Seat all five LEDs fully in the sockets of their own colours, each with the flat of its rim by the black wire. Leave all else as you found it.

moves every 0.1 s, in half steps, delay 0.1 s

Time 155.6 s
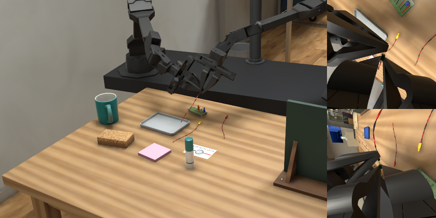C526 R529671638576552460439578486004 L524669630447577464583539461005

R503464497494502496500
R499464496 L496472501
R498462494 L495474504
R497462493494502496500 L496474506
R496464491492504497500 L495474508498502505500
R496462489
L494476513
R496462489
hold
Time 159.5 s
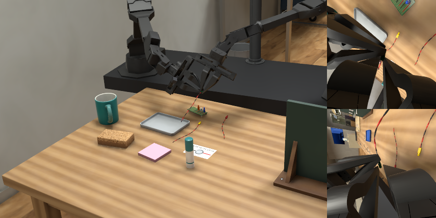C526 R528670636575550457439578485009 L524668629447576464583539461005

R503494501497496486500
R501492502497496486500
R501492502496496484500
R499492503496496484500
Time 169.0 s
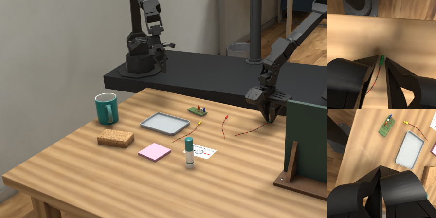C526 R494664673511593466510465407000 L583697622503600498570497428015

hold
hold
R501468502491498499500
hold
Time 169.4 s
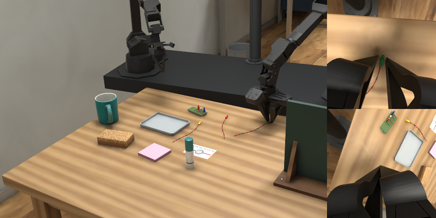C526 R492664674509593464516463408000 L583697622503600498570497428015

hold
hold
R503470501 L496446501492502514500
R502474499493500498500 L500414506489504521500
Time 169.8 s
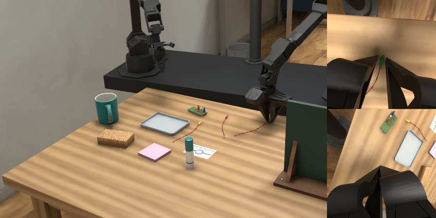C526 R492664674509593464516463408000 L583697622503600498570497428015

L507370523480506538500
L515342539475510551500
L524338555476512550500
L529350559481514540500
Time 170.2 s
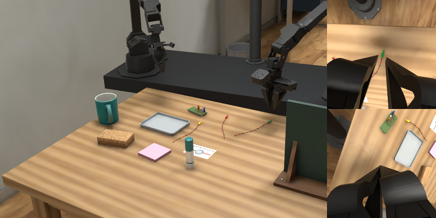C526 R492664674509593464516463408000 L585682626487599490568502426015

L528380556487512528500
L522410545490510523500
L512440532
L507462519
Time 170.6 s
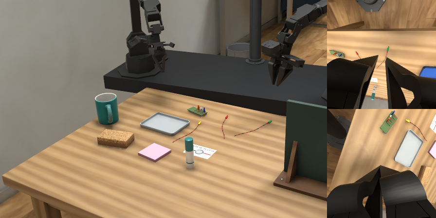C526 R492664674509593464516463408000 L589666633472595485563506422015

hold
L502480506
R502474499493500498530
hold
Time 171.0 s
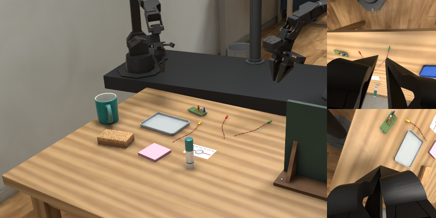C526 R492664674509593464516463408000 L589665635471594485562507422015

hold
hold
hold
hold
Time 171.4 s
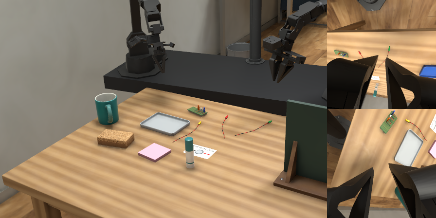C526 R492664674509593464515463408030 L589665635471594485562507422015

hold
hold
hold
hold
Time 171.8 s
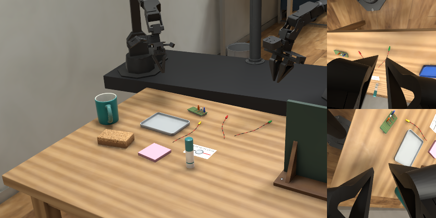C526 R492664674509593464515463408030 L589665635471594485562507422015

hold
hold
hold
hold
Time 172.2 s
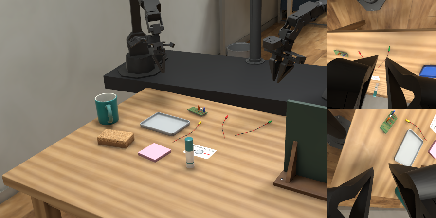C526 R492664674509593464515463408030 L589665635471594485562507422015

done
